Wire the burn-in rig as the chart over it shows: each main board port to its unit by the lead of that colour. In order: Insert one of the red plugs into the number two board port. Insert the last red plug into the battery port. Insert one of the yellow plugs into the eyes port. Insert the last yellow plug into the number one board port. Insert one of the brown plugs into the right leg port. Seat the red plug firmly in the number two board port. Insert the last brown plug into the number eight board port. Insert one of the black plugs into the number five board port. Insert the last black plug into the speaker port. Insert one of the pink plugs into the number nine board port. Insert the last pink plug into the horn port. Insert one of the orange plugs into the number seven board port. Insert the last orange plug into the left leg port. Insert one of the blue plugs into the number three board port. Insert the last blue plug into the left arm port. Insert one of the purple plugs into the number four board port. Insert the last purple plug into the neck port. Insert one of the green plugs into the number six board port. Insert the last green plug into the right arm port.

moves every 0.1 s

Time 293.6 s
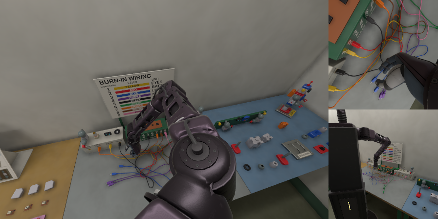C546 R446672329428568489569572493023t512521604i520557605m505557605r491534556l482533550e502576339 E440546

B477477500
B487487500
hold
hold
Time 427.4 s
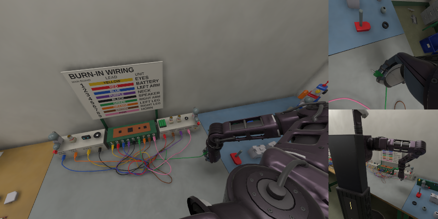C546 R552652317465586537557551436007t513528604i520547606m504548604r492536547l482535543e597560293 E472546

R510503519506466510500t502518494i497489495m500494497
R511506521504465510500
R511509522503465511500
R511514524502465511500
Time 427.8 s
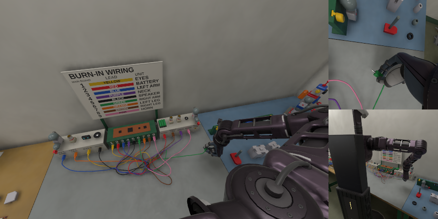C546 R555654324440577519571563470007t512528605i519547605m504548604r492536547l482535543e598559290 E472546

R511518527502466511500
R508522530501472509500
R505523530500479507500
R501516521500488503500t503515495i498487495
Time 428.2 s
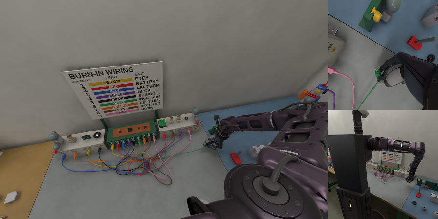C546 R558662335427568494568573497003t511530604i520548605m504544603r492536547l482535543e593563298 E472546

R500506508501495501500
hold
Rt504508497i497489495m501500500
hold
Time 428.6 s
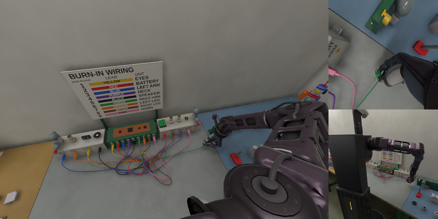C546 R558664337427568492568574501003t511531604i521548606m505544603r492536547l482535543e591565300 E472546

hold
Rt504510497i497490496
hold
hold
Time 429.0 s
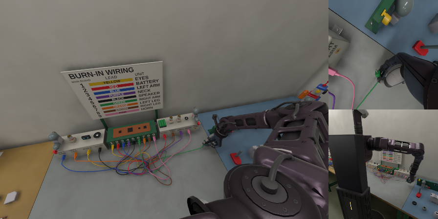C546 R558664337427568492568574501005t511529604i519547605m505545604r492536547l482535543e591564299 E472546

hold
R496500515499495500500
R492501530498491500500e478509523
R489501540497488500500
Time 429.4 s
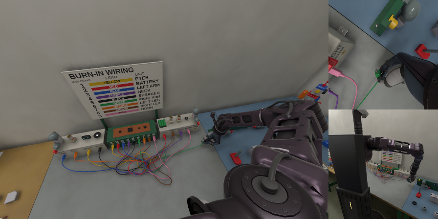C546 R557664342427567487567574504005t512529604i519547605m505545604r492536547l482535543e588566304 E472546

R489500540498488499500
R491500533498490499500
R493500524499493500500t505513496i499490496m499497498
R496500513500496500500t505515495i499489496
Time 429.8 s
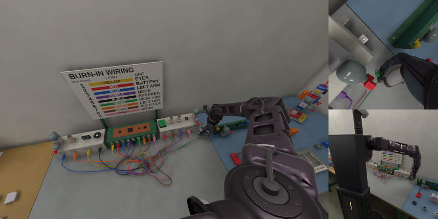C546 R554665355430567475567574510005t512529604i519547605m505545603r492536547l482535543e577572312 E472546

Rt504516494i498488495m499496498
Rt503513496i497489496m500499500
Ri497488495
Ri498487495
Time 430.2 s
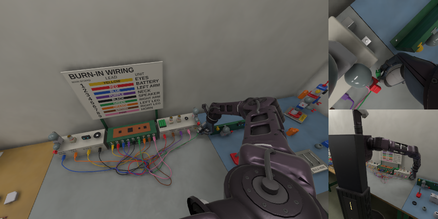C546 R554665356430567474566574512003t512530604i519548606m505542602r492536547l482535543e575573313 E472546

Rt504514495i498485494m500499499
hold
Rt504515495
Rm500499500
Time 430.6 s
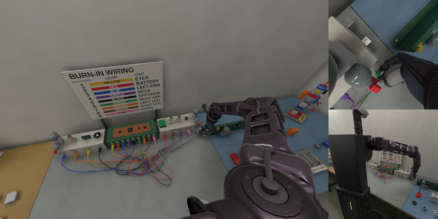C546 R554665356430567474566574512002t512530604i521547606m505541601r492536547l482535543e576573313 E472546

R500499500t505516494
R500501501502500501500i496485494
R499503502505499502500
R499505503508499502500
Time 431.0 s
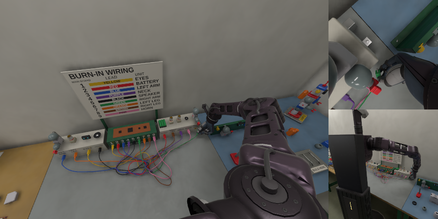C546 R554665357430567476565574514001t512530604i520548606m505541601r492536547l482535543e576573313 E472546

R499506503509499502500
R500505503508500502500
R500503503507500502500
R500501503
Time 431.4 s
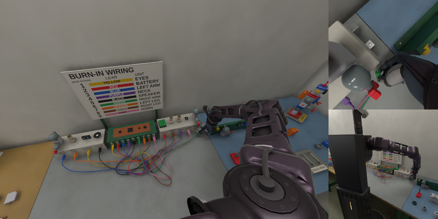C546 R554668358428567482563574522001t512530604i520548606m505541601r492536547l482535543e577574311 E472546

R499500504502500501500
R498500504
R498500505
R498499504
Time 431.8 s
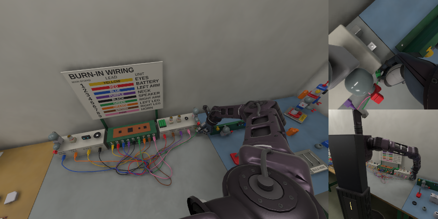C546 R553668360427566483563574524001t512530604i520548606m505541601r492536547l482535543e576575312 E472546

R498499504
R499498504
R498498504
Rt506515495i497484493
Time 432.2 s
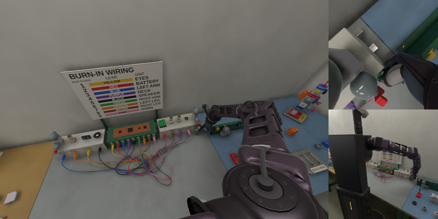C546 R553668362427566483562574524001t511531604i520548606m505541601r492536547l482535543e575576312 E472546

R499499501
hold
hold
Rt508514495
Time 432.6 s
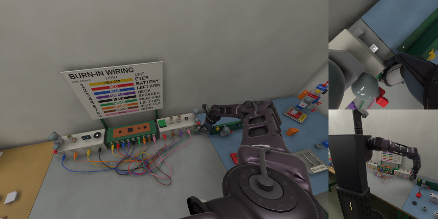C546 R553668362427566483563574524000t511531604i522546606m505541601r492536547l482535543e575576313 E472546

hold
R499499499
R501499490501499498500
R503499478502499495500
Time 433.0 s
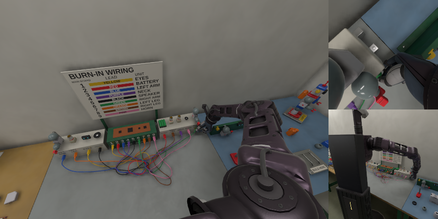C546 R553668361428567483563574524000t511531604i522546606m505541601r492536547l482535543e576575312 E472546

R503499465504500489500
R501498457505500485500
R498498455507500482500
R496499457508500480500t509515494i494485493
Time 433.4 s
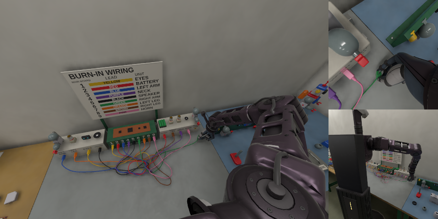C546 R554668347441580488575560528000t511531604i522546606m505541601r492536547l482535543e584567308 E472546

R495501462509500479500
R494502465509500478500e500509498
R494504467509500478500t508516494i500485494
R494505468509500479500t504516494i501485494
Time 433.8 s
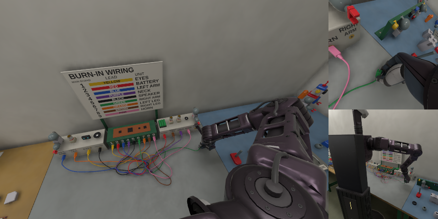C546 R553669333467594498589532534003t516529605i518548606m505541601r492536547l482535543e584568307 E472546

R494509469509500479500
R493514470508501479500t501516494i496484493e465529519
R494516478506501484500e466527516
R496516488504500490500
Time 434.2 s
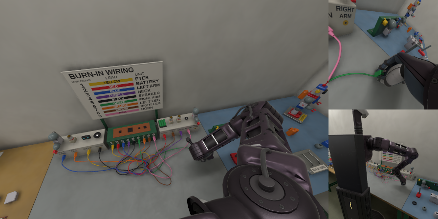C546 R552674322492599509593504535000t512531604i524546606m505541601r492536547l482535543e574578313 E472546

R499511495t507514495i492485493
hold
hold
hold
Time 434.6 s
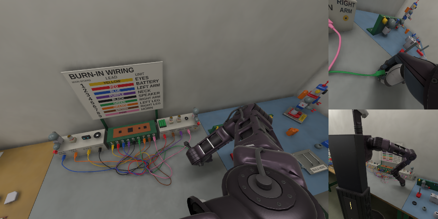C546 R552676321496599510593500536001t511532604i520548606m504542602r492536547l482535543e571581314 E472546

Rt507511497i498487495
Rt503504499i500495498
Rt500499500i500501500m500501500
Rt500497500i499503500m500503500
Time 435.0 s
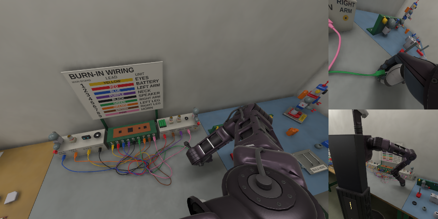C546 R552676321496599510593500536003t511531604i520550606m504542602r492536547l482535543e571581314 E472546

Rt500495500i500504500m500505501
Rt501484500i500515499m500517502r500499501l500499502
Rt501474500i500525499m500525503r500498505l500499504
Rt501479500m500524502r500499504l501498504
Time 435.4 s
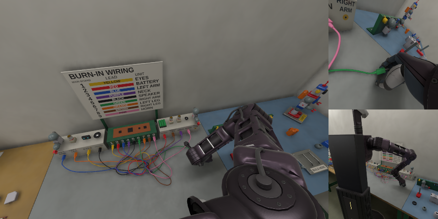C546 R552677321496599510593500536034t512515605i520565606m505559604r492535548l482534545e571581314 E472546

Ri500511499m501517501r500499506l500500502
Rl501499502
Rr500500504
Rl500499502
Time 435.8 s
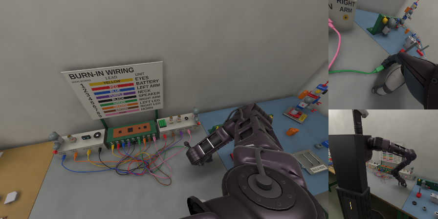C546 R552677321496599510593500536060t512503604i520576605m505575605r492534555l482532548e571581314 E472546

Rm500501500
R500496499m500501500l500500501
R499491499l500501501
R499483498e502487504
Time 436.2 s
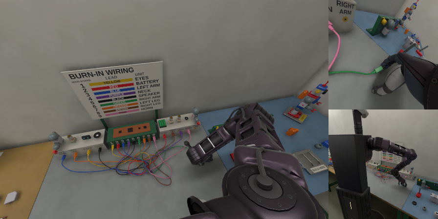C546 R552674321496599510593500536060t512503604i520576605m505576605r492534556l482533550e571580313 E472546

R498476496e497478510
R498472493e493473513
R499474492e495475510
R500483494e497483506
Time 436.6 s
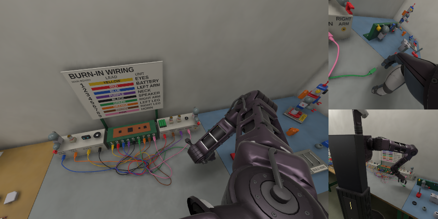C546 R552664319496599510593501536060t512503604i520576605m505576605r492534556l482533550e570570317 E472546

R500493497
hold
hold
hold
R498496501500509500500t500506500i500494500m500495500
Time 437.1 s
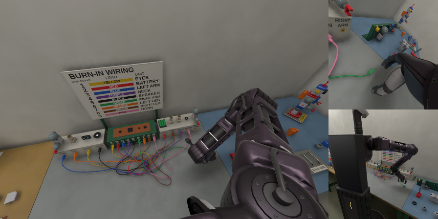C546 R552664318496599510593500536060t512503604i520576605m505576605r492534556l482533550e570569318 E472546

R498492502500518500500t500513500i500487500m500488500e498493503
R498489504500527500500t500513500i500487500m500488500e496491504
R497489504500531500500t500511500i500489500m500488500e497492503
R497491505500534500500t500504500i500499500m500498499r500500499e498494502
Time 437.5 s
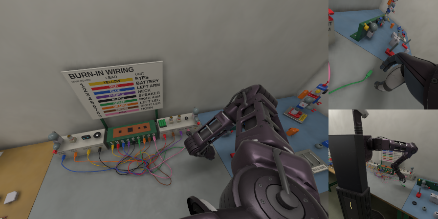C546 R551660319498599511599501511036t512515604i520563605m505564605r492534556l482533550e569566319 E472546

R497494505500535500500i500497500m500496500r499500500
R497497505499535500500i500499500m500499500
R497498505499535499500t501506499i500495499m500495499r500500499l501500499
R498499505499535499500t500502500i500499500m500499500r501500500l501500500
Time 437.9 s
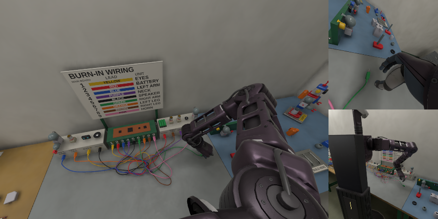C546 R550658322504599509591500459028t513519604i520559605m505559605r491534555l482533550e568565320 E472546

R498500505500535500500t500505499i500498500m500497499
R498500505500535500500t500498501i500502501m500501501r500500501
R497499505500535500500t500499500i500501500
R497497505500534500500
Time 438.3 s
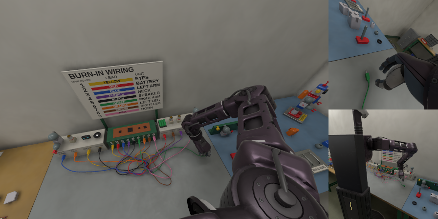C546 R550658324508599506562500421026t513520604i520559605m505558605r492534556l483533550e569567319 E472546

R497496506500534500500
R498495506500534500500
R498497506500534500500e505499497
R498504506500529500500
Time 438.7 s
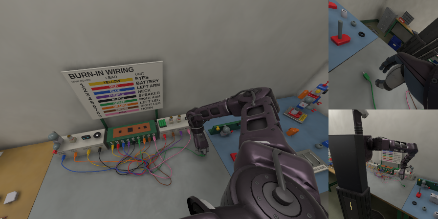C546 R549657326510599502525500403026t513520604i520559605m505559606r492534556l483533550e571567317 E472546

R498512505500521500500
R498511503500512500500
hold
hold
